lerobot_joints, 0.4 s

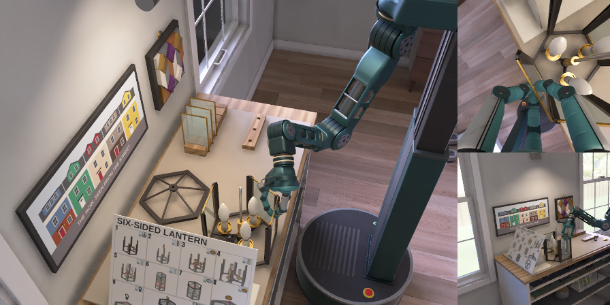R joints -51 25 102 46 -89 122, 312 454 1024, 5 34 -94, 51 -82 -27, 0, tips 0 -7 151, 9 5 153, -6 3 152. Torso joints 753. Base. Camera 174 1265 2116, 23 -66 -71, -95 -30 -3
{"j1.pos": -51.0, "j2.pos": 25.2, "j3.pos": 101.5, "j4.pos": 46.1, "j5.pos": -89.1, "j6.pos": 121.5, "grip.pos": 0, "thumb_x.pos": 0.0, "thumb_y.pos": -6.5, "thumb_z.pos": 151.2, "index_x.pos": 9.1, "index_y.pos": 5.3, "index_z.pos": 152.7, "middle_x.pos": -5.9, "middle_y.pos": 3.4, "middle_z.pos": 151.5, "t1.pos": 752.8, "forward.pos": 0.0, "left.pos": 0.0, "turn_left.pos": 0.0}

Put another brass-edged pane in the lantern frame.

{"j1.pos": -51.1, "j2.pos": 24.4, "j3.pos": 100.6, "j4.pos": 46.1, "j5.pos": -87.8, "j6.pos": 120.2, "grip.pos": 10, "thumb_x.pos": 0.0, "thumb_y.pos": 9.3, "thumb_z.pos": 141.4, "index_x.pos": -16.1, "index_y.pos": -9.3, "index_z.pos": 134.8, "middle_x.pos": 16.3, "middle_y.pos": -9.1, "middle_z.pos": 134.3, "t1.pos": 752.9, "forward.pos": 0.0, "left.pos": 0.0, "turn_left.pos": 0.0}
